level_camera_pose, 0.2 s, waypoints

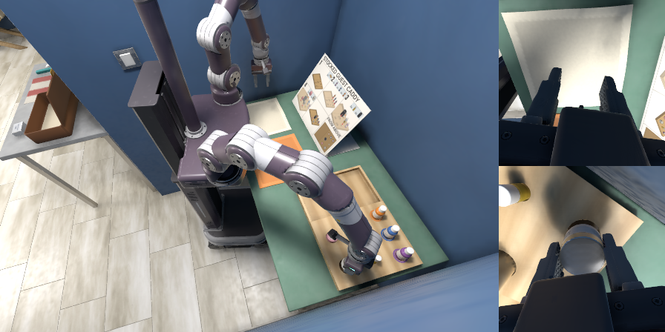R 285 889 164, 10 99 -5, -53 1 -85, 49. L 5 792 1010, 0 100 1, 100 0 2, 48. Base. Camera 973, -6 84 54, 100 7 0
R571722291510599495447501415049 L501698503500600501600500502048 B500500500

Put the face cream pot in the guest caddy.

R571727291510599495447501415043 L501698503500600500600500502048
